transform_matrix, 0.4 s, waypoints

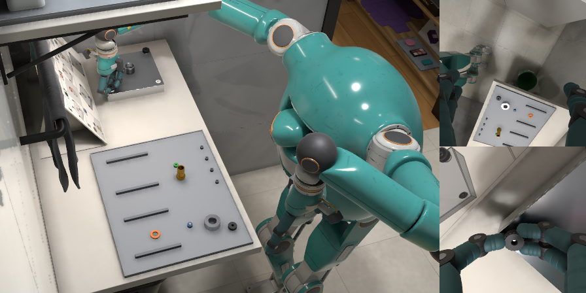R 476 -516 36, -1 0 -100, -71 -71 1, 12, tips 0 -15 129, 12 13 130, -12 14 130. L 339 320 319, -1 0 -100, 96 26 -1, 126, tips 0 75 145, 12 -74 147, -12 -74 147. Base. Camera 848 885 1350, -33 -59 -74, -90 42 6
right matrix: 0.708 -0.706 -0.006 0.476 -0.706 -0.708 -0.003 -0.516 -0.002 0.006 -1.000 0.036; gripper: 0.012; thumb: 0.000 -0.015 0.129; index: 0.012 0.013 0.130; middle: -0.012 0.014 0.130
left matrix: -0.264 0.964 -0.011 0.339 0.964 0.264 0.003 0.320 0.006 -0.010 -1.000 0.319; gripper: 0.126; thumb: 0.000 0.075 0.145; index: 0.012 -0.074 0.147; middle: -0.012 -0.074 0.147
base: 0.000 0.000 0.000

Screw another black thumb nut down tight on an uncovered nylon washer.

right matrix: -0.185 -0.983 -0.006 0.476 -0.983 0.185 -0.004 -0.518 0.005 0.005 -1.000 0.037; gripper: 0.000; thumb: 0.000 -0.008 0.125; index: 0.012 0.008 0.128; middle: -0.012 0.009 0.127
left matrix: -0.259 0.966 -0.015 0.339 0.966 0.259 0.006 0.320 0.010 -0.013 -1.000 0.319
